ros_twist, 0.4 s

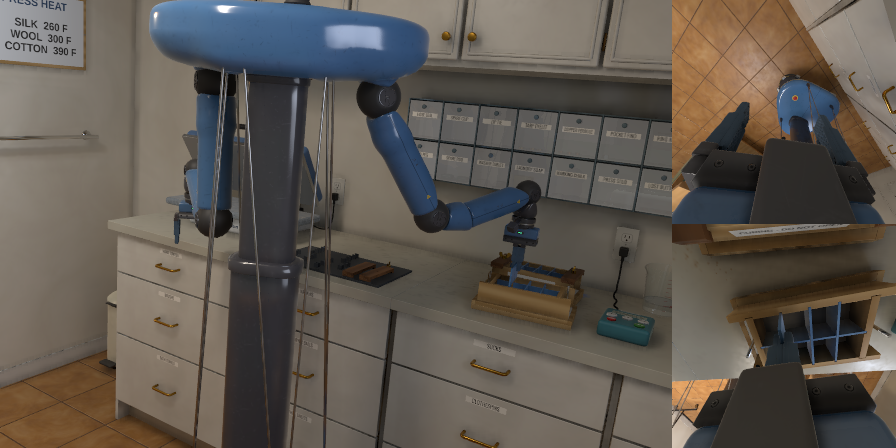R 326 -658 126, 0 0 -100, -30 -96 0, 3. L 300 342 92, 0 0 -100, 26 -97 0, 94. Base. Camera -1530 -348 591, 97 13 -21, 15 -99 9

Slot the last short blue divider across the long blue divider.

right_twist: {linear: {x: -0.001, y: 0.000, z: -0.020}, angular: {x: 0.00, y: 0.00, z: 0.00}}
right_gripper: {position: 0.000}
left_twist: {linear: {x: 0.000, y: 0.000, z: 0.000}, angular: {x: 0.00, y: 0.00, z: 0.00}}
left_gripper: {position: 0.094}
cmd_vel: {linear: {x: 0.000, y: 0.000}, angular: {z: 0.000}}
